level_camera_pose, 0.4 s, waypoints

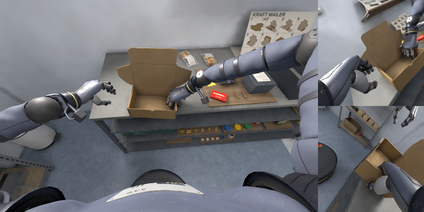R 90 567 372, 0 100 0, -100 0 -9, 6, tips 15 41 123, 20 63 125, 4 60 121, -13 61 121, -27 64 109. L -205 417 326, 31 89 33, -33 42 -84, 29, tips 15 -24 124, 21 -68 126, 4 -69 125, -12 -70 122, -28 -72 109. Base. Head -4 56. Camera 1408, 0 83 56, 100 0 0
R522642343500600500400500491006t500500500i500500500m500500500r500500500l500500500 L449604331531589533467542416029t500500500i500500500m500500500r500500500l500500500 B500500500 E500500

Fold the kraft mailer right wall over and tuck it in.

R523642343500600500400500491000t500506498i500498500m500497499 Li501500500r500499500l500499500
